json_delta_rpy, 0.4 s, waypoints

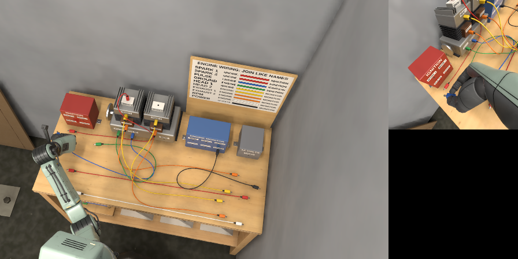R 578 471 138, 35 67 -65, 50 -72 -48, 0, tips 19 43 148, 22 69 150, 8 54 75, -14 52 67. Base. Camera 36 -247 1746, 43 8 -90, 30 -95 6

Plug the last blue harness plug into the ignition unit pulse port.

{"arm": {"position": {"x": 27.8, "y": 2.0, "z": -43.3}, "rotation": {"roll": 3.7, "pitch": 10.2, "yaw": -23.1}, "thumb": {"thumb_x": 5.4, "thumb_y": 33.9, "thumb_z": -15.0}, "index": {"index_x": 7.1, "index_y": -33.7, "index_z": -16.8}, "middle": {"middle_x": -0.1, "middle_y": -0.2, "middle_z": -0.3}, "ring": {"ring_x": 0.0, "ring_y": 0.0, "ring_z": 0.1}}, "base": {"forward": 0.1, "left": 0.0, "turn_left": 0.0}}
